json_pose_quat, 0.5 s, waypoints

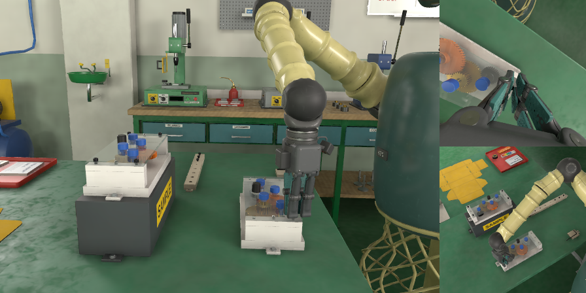R 526 279 943, -1 0 -100, -13 99 0, 8. Base. Camera 761 1029 1271, -9 -97 -25, -100 8 2
{"arm": {"position": [0.526, 0.279, 0.943], "rotation": [0.003, 0.065, -0.998, -0.002], "gripper": 0.008}, "base": [0.000, 0.000, 0.000]}

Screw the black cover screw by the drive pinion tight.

{"arm": {"position": [0.529, 0.286, 0.945], "rotation": [0.001, -0.421, -0.907, -0.001], "gripper": 0.000}}
